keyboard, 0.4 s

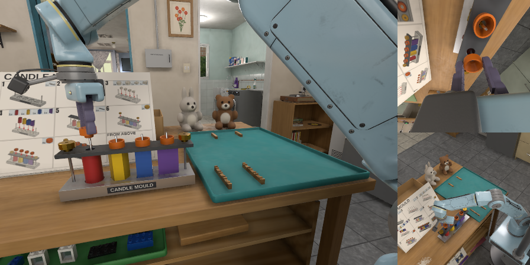R -240 87 400, 1 100 -1, 69 -1 -73, 31. Base. Camera 232, 0 25 97, 100 1 0

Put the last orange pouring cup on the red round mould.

> a1 f10 s1 x7
